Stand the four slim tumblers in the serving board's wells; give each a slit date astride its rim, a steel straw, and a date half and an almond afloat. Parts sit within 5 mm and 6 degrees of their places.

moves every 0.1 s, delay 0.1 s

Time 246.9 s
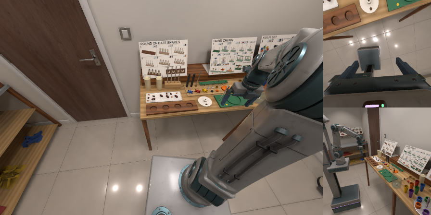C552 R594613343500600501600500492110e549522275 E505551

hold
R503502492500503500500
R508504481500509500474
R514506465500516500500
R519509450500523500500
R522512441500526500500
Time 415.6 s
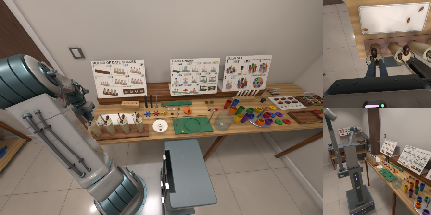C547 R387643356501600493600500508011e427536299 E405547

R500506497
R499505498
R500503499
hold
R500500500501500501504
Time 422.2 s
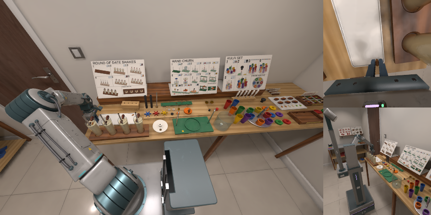C547 R373677380500600500502500400010e397568313 E405547

R520452521500479500500
R528453509499467501500
R534456496499461501496
R536459488499459501508
R538463481499459500500
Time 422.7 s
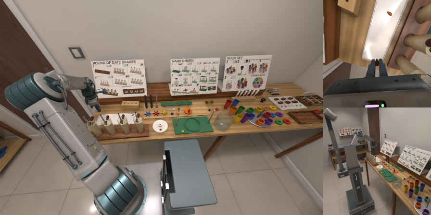C547 R387653386498600500551501414010e410554313 E405547

R538467476499459500500
R538473470499459500500
R537480464498459500500
R531494459498461500500
R523506459499464500500
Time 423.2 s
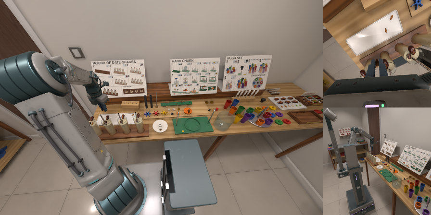C547 R407638371499600498596501473010e431536302 E405547

R513512468499473499500
R506510480499483499500
R502506491499491500500
R501502497
R500501499500500500500
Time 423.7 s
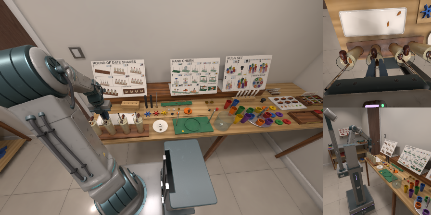C547 R412642359500600497600500509010e438531295 E405547

hold
R500500500
R501500500
R500503499
R500506497
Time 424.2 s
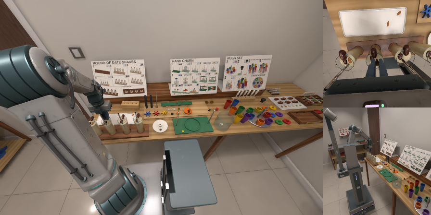C547 R412643358500600497600500509010e438531295 E405547

R500506496
R500505497
R499504499
R499503500
hold
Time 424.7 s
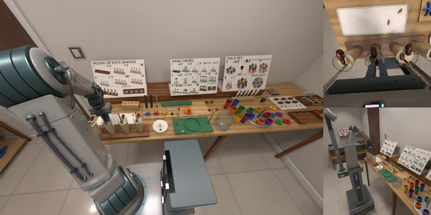C547 R412645357500600497600500508010e437531296 E405547

R501500499500500500510
R501500499500500500504
R500500500
hold
hold
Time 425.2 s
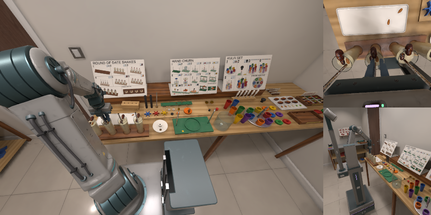C547 R412646357500600497600500509014e437531296 E405547

R500496501
R500491502
R500489505
R500491507
R500495505
